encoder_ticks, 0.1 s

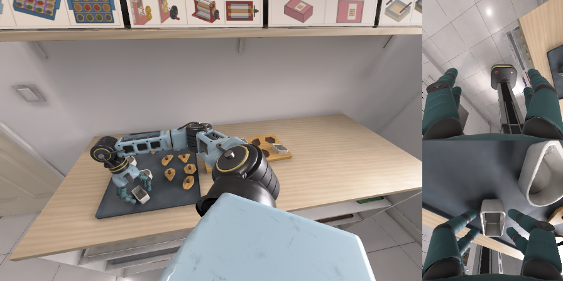R joints 54 48 -60 90 -100 101 -33, 451 -246 39, -26 9 -96, -34 -94 1, 50, tips 18 -33 131, 19 33 131, -19 33 131, -19 -32 131. L joints 120 31 -106 71 -66 98 -52, 545 191 312, 0 0 -100, 0 -100 0, 112, tips 19 66 131, 19 -66 131, -19 -66 131, -19 66 131. Torso joints 731. Base. Head -70 42. Camera 83 -79 578, 25 -70 -67, -94 -34 0
2668,2589,1366,3071,910,3198,1671,50,18,-33,131,19,33,131,-19,33,131,-19,-32,131,3415,2400,838,2852,1299,3167,1454,112,19,66,131,19,-66,131,-19,-66,131,-19,66,131,731,0,0,2048,1249,2526

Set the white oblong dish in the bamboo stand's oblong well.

2665,2590,1364,3070,907,3193,1669,50,18,-33,131,19,32,131,-19,33,131,-19,-33,131,3415,2400,838,2852,1299,3168,1454,112,19,66,131,19,-66,131,-19,-66,131,-19,66,131,731,0,0,2048,1250,2526
